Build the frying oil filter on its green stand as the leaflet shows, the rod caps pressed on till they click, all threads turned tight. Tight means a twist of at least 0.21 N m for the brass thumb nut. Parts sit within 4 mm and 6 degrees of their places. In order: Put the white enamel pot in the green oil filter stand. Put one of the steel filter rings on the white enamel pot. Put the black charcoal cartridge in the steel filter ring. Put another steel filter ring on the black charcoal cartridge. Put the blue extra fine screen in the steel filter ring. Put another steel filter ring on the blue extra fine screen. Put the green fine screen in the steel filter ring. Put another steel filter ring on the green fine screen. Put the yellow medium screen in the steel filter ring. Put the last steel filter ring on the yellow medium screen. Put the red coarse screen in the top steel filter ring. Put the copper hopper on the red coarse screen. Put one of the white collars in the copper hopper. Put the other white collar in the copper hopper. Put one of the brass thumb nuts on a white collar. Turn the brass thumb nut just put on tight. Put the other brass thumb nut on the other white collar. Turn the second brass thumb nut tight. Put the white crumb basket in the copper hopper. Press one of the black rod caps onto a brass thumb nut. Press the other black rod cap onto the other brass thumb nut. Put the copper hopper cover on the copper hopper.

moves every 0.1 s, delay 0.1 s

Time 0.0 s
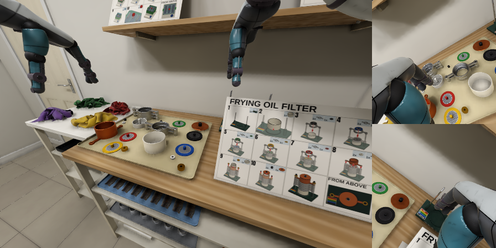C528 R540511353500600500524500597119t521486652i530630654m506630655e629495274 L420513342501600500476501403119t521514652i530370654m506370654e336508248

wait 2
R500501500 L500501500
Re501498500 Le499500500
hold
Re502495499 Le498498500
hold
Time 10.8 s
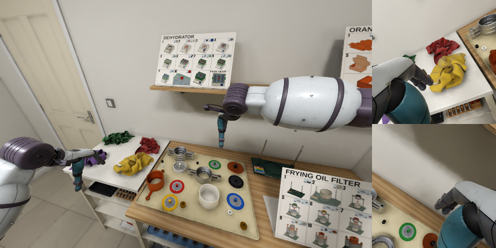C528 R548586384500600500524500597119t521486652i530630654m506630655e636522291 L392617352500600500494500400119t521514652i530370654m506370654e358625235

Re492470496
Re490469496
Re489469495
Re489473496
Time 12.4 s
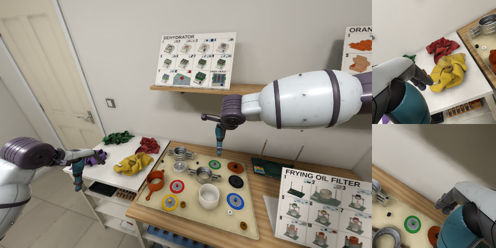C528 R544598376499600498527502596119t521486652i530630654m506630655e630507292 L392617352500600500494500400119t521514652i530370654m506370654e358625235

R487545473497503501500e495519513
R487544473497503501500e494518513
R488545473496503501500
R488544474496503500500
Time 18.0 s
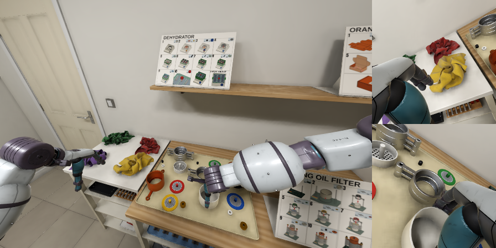C528 R534656354497600492533508594103t522495653i534620655m509617654e621539307 L392617352500600500494500400119t521514652i530370654m506370654e358625235

Rt500522502i499490501m500492500
Rt500530501i499486501m500488499
Rm500486499
hold
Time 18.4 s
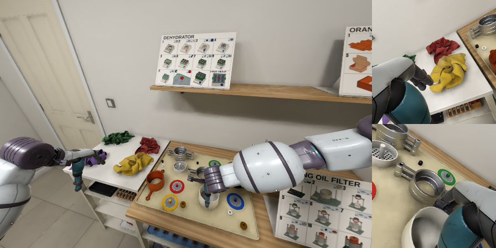C528 R534656354497600492533508594096t522500654i533617655m509616654e622539307 L392617352500600500494500400119t521514652i530370654m506370654e358625235

Ri499487501m500485499
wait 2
R502489501
R507478504
R519469511e516475484
R532469517e522473478
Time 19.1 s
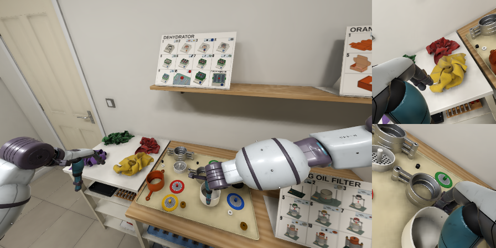C528 R536650355497600492533508594096t521500654i533617655m509616654e623536305 L392617352500600501494501400119t521514652i530370654m506370654e358625235

R542469522500499500500e527474473
R546472524e528479471
R547474525500498500500e526482471
R547474526e529494470
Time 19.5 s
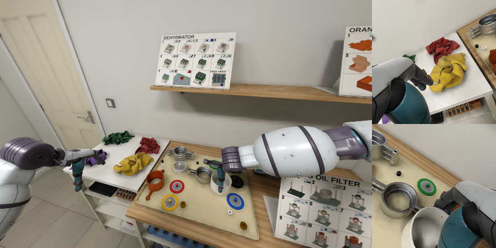C528 R555637365497600492532508594096t521500654i533617655m509616654e635525293 L392617352500600501494501400119t521514652i530370654m506370654e358625236

R549478523500499500500e531505469
R551482521500499500500e528505470
R554482520e522497471
R554486517500499500500e519496473
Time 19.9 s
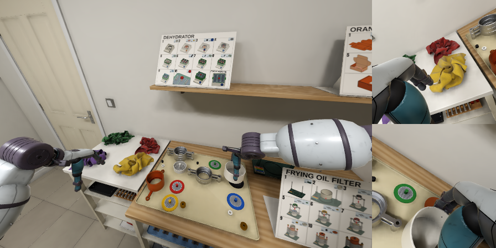C528 R575629374497600492530509595096t521500654i533617655m509616654e646525281 L392617352500600501494501400119t521514652i530370654m506370654e358625235

R555491514500499500500e519499474
R556493512501498500500
R557495511e521515472
R558498508e519518473
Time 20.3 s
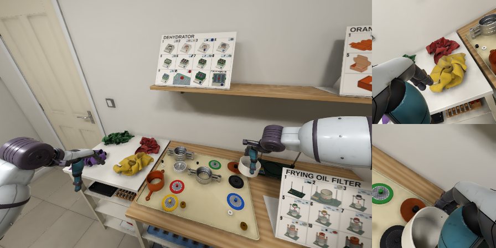C528 R597626379498600492528508596096t521500654i533617655m509616654e654527270 L392617351500600501494501400119t521514652i530370654m506370654e359625235

R558502506500499500500t502525500e516514476
R558503505e512507480
R557505506500498500500
R557504508
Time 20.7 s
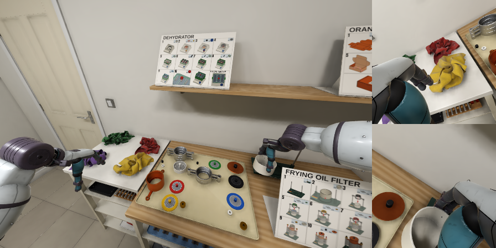C528 R621627382497600491526509596096t522500653i533617655m509616654e660532262 L392617352500600501494501400119t521514652i530370654m506370654e358625235

R556508511501499499500e504507494
R554511515501499499500
R548513524
R542518531500499500500
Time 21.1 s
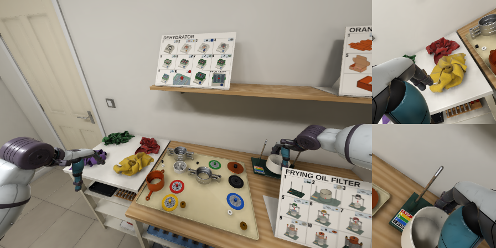C528 R640630387498600492524508597096t522500653i533617655m509616654e661534261 L392617352500600501494501400119t521514652i530370654m506370654e358625236

R530524538500498500500
R518526541e479521539
R509527532e481518533
R504522520
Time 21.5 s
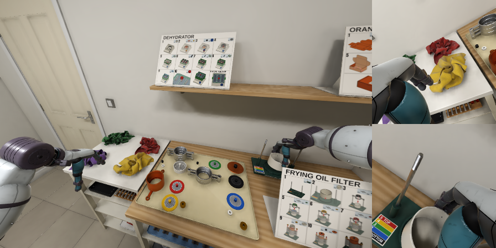C528 R651640402497600491522510597096t522500653i533617655m509616654e655543272 L392617352500600500494500400119t521514652i530370654m506370654e358625235

R501515507
hold
hold
R499501499t500525501
